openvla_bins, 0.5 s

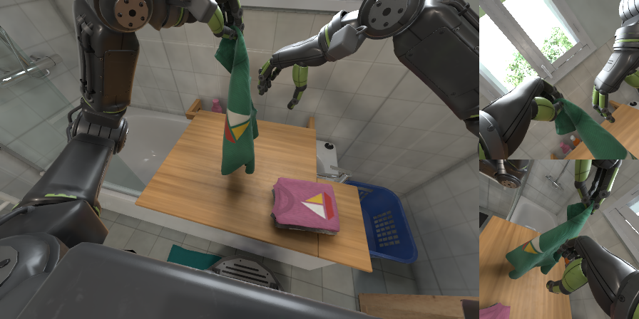R 91 -155 408, -11 53 84, -79 -56 25, 65, tips 15 7 124, 21 87 125, 4 86 125, -13 87 122, -27 89 109. L -13 -260 352, 35 9 93, -45 89 8, 0, tips 16 -52 120, 23 -58 127, 3 -53 125, -12 -47 122, -28 -50 110. Base. Head 12 52. Camera 1369, 0 -61 -79

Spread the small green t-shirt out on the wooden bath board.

136 130 136 115 125 140 167 128 129 128 128 127 128 128 128 128 128 128 128 127 129 128 128 128 128 128 128 128 0 128 128 128 128 128 128 128 128 128 128 128 128 128 128 128 128 128 128 128 128
